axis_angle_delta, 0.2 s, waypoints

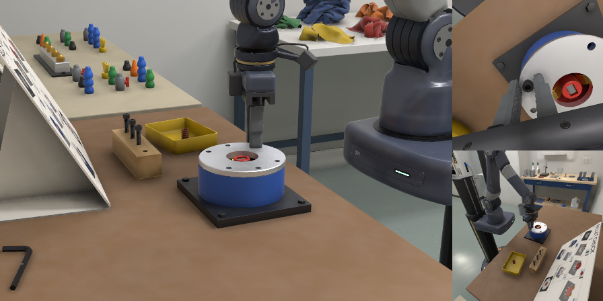R 402 -34 948, 0 -1 -100, 40 92 -1, 19. Base. Camera 1043 947 1329, -48 -81 -33, -86 51 0

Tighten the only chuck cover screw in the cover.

position: 0.0 0.0 0.0; rotation: 0.00 0.00 1.00 5.3
base: 0.0 0.0 0.0
